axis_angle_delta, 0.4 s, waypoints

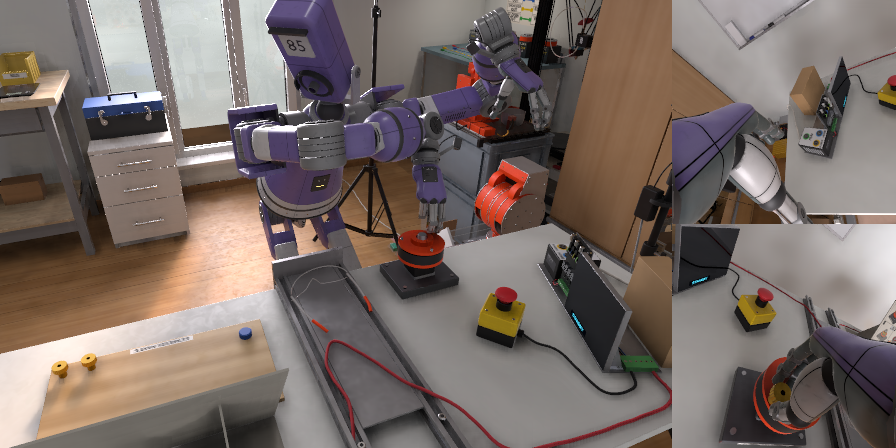R 429 123 133, 0 1 -100, 92 -40 0, 20, tips 14 28 125, 25 63 126, 6 63 125, -10 41 58. L 380 372 334, 0 0 -100, -94 -34 0, 96, tips 15 12 123, 21 -106 124, 4 -106 125, -13 -107 122. Base. Camera 1212 -469 688, -79 35 -50, 41 91 -1

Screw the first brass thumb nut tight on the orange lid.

right position: 0.0 0.0 0.0; rotation: -0.09 -0.05 -0.99 3.5; gripper: 2.7; thumb: 0.1 -0.4 0.0; index: 0.0 0.5 0.0; middle: 0.0 0.5 0.0; ring: 0.0 0.0 0.0
left position: 0.0 -0.1 0.1
base: 0.0 0.0 0.0
